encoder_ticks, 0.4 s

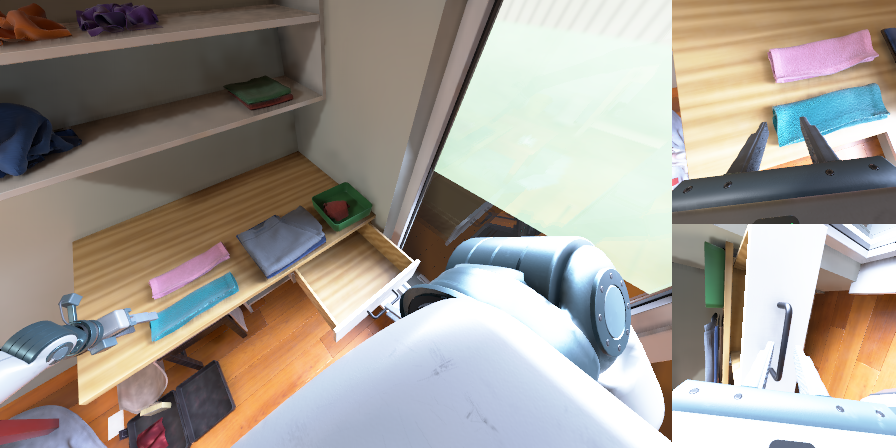R joints -48 8 14 92 -29 21 130, 223 -395 715, 89 0 -45, -45 -1 -89, 36. L joints 59 53 -88 101 51 -49 55, 634 287 885, 39 -18 -90, -12 -98 14, 56. Torso joints 871. Base. Head -38 50. Camera 114 -47 1592, 51 -40 -77, -61 -79 0
1502,2142,2211,3099,1717,2290,3526,36,2715,2651,1044,3200,2624,1487,2669,56,871,0,0,2048,1617,2616

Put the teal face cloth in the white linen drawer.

1412,2159,2214,3191,1729,2277,3528,40,2716,2650,1044,3199,2625,1486,2668,56,871,0,0,2048,1617,2616
